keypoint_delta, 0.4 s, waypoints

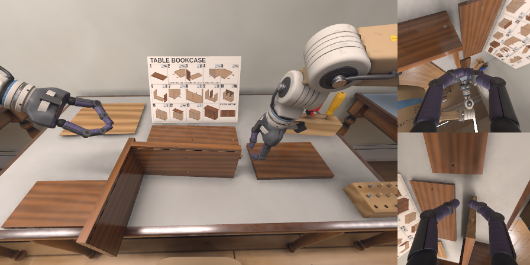R 172 383 316, -11 98 18, -2 18 -98, 16, tips 0 -17 146, 0 16 146. L -240 275 310, 71 67 22, 3 -34 94, 0, tips 0 8 141, 0 -4 144. Base. Head 0 44. Camera 508, 0 70 72, 100 0 0

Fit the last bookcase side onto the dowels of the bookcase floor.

R500499501500502494500500503t500500500i500500501 L500500500499500500499500500t500485492i500522485 B482472500
